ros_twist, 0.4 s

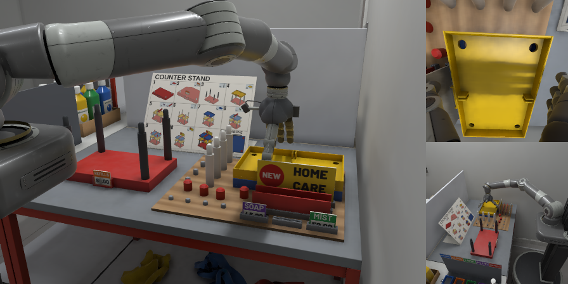R 681 -365 85, 0 1 -100, 100 -2 0, 152, tips 0 -120 156, 30 118 160, 0 117 161, -30 119 160. Base. Camera -369 -525 491, 90 30 -33, 31 -95 -1

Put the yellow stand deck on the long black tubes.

twist: {linear: {x: 0.000, y: 0.000, z: -0.024}, angular: {x: 0.00, y: 0.00, z: 0.00}}
gripper: {position: 0.152}
thumb: {thumb_x: 0.000, thumb_y: 0.000, thumb_z: 0.000}
index: {index_x: 0.000, index_y: 0.000, index_z: 0.000}
middle: {middle_x: 0.000, middle_y: 0.000, middle_z: 0.000}
ring: {ring_x: 0.000, ring_y: 0.000, ring_z: 0.000}
cmd_vel: {linear: {x: 0.000, y: 0.000}, angular: {z: 0.000}}
